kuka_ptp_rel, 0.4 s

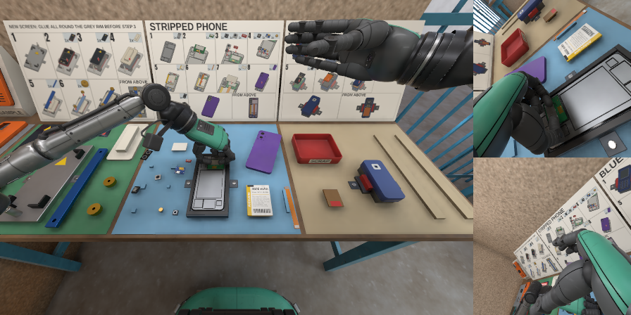R joints 32 44 1 132 -96 51 -97, 473 -98 1137, 0 100 -1, 100 0 -10, 96, tips 15 -12 123, 21 106 124, 4 106 125, -13 107 122, -28 104 102. L joints 73 45 -64 105 94 -69 -39, 470 57 841, 0 0 -100, 1 100 0, 8, tips 18 -30 106, 18 -61 107, 6 -43 73, -10 -40 66, -22 -39 59. Torso joints 180. Base. Head 0 38. Camera 174 0 1220, 64 0 -76, 0 -100 0

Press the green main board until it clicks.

R: PTP_REL {A1 0.19, A2 -0.06, A3 -0.18, A4 -0.37, A5 0.10, A6 0.01, A7 -0.21}
L: PTP_REL {A1 -0.90, A2 -0.50, A3 -0.46, A4 -0.94, A5 -0.69, A6 0.75, A7 -0.84}
L: GRIP(4.4)
L: SET_thumb({thumb_x -0.1, thumb_y -3.2, thumb_z -0.7})
L: SET_index({index_x 0.4, index_y 1.2, index_z -0.3})
L: SET_ring({ring_x -0.2, ring_y -0.5, ring_z -1.7})
L: SET_little({little_x -0.3, little_y 0.1, little_z -1.3})
